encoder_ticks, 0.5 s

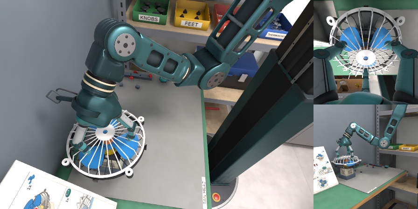R joints -22 17 109 19 -89 156, 462 197 170, 0 0 -100, -61 -79 0, 103, tips 0 -60 153, 52 30 152, -52 30 152. Torso joints 760. Base. Camera 362 426 578, -6 -63 -77, -100 0 8
1792,2240,3283,2263,1031,3823,103,0,-60,153,52,30,152,-52,30,152,760,0,0,2048

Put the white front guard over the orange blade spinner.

1787,2229,3269,2252,1055,3822,104,0,-60,153,52,31,152,-52,30,153,760,0,0,2048
